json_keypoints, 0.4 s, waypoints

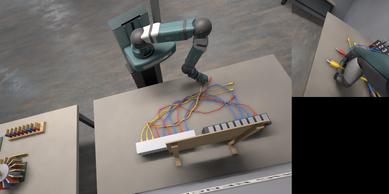R 284 326 815, -8 9 -99, 72 69 0, 0, tips 19 35 105, 19 51 107, 6 45 63. Base. Camera 780 -185 2004, -46 5 -89, 45 87 -18
{"arm": {"points": [293.5, 315.3, 933.8, 277.0, 318.8, 814.5, 291.4, 332.6, 814.6], "thumb": [18.7, 35.1, 105.5], "index": [19.3, 51.4, 107.0], "middle": [6.3, 44.7, 62.8]}, "base": [0.0, 0.0, 0.000]}

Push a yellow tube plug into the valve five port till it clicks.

{"arm": {"points": [294.1, 315.3, 938.7, 277.1, 318.8, 819.6, 291.5, 332.7, 819.6], "thumb": [19.6, 49.1, 98.5], "index": [22.3, 38.4, 99.0], "middle": [6.2, 44.4, 63.4]}}
